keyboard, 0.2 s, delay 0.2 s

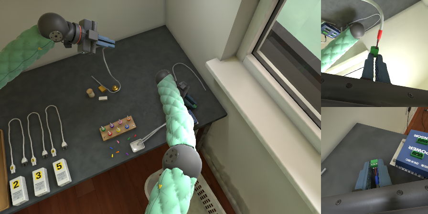R 152 944 528, 71 60 -37, -45 0 -89, 15. L -202 583 598, 69 65 32, 7 -50 86, 6. Camera 1722, -2 88 48, 100 2 0

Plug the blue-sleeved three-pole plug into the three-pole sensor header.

R> x7 L> d1 r1 x6
